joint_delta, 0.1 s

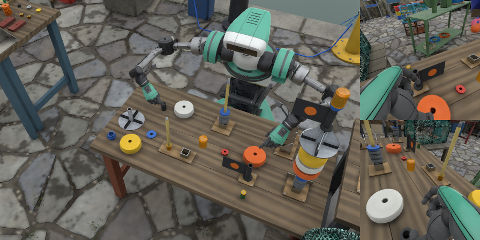R joints 53 79 -18 89 124 -86 -32, 515 -375 112, -35 34 -87, 71 71 -1, 38, tips 15 10 115, 15 83 116, 6 44 74, -10 40 66, -21 39 60. L joints 85 77 -43 110 95 -61 34, 607 256 183, -4 -48 -88, -100 9 0, 46, tips 15 -5 125, 15 -88 125, 6 -44 74, -10 -40 66, -21 -39 59. Torso joints 31. Base. Camera 1692 352 1523, -58 -30 -76, -44 90 -2

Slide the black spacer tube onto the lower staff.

R461522511462524494443501t500500500i500501501m500500499r500500500l500501499 L500500500500500500500499t500500500i500501500m500500500r500500500l500500500 B500500500
